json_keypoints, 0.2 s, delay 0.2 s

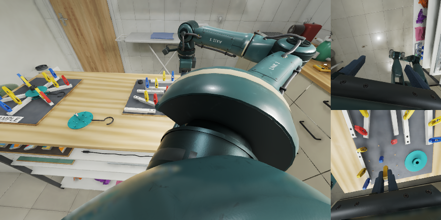R 212 -577 134, 1 0 -100, 36 -93 1, 11. L 292 320 165, 0 0 -100, 0 -100 0, 110. Base. Head -65 45. Camera 64 -73 456, 30 -64 -70, -90 -43 0
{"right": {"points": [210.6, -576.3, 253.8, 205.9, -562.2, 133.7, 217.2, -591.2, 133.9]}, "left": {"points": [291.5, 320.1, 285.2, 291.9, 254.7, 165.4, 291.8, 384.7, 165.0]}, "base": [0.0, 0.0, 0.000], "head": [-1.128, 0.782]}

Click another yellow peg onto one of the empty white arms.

{"right": {"points": [307.9, -578.9, 260.6, 305.2, -569.7, 140.6, 312.2, -588.5, 140.7]}, "left": {"points": [291.9, 320.0, 285.1, 292.2, 254.7, 165.3, 292.1, 384.7, 164.9]}, "base": [0.1, 0.1, 0.000]}
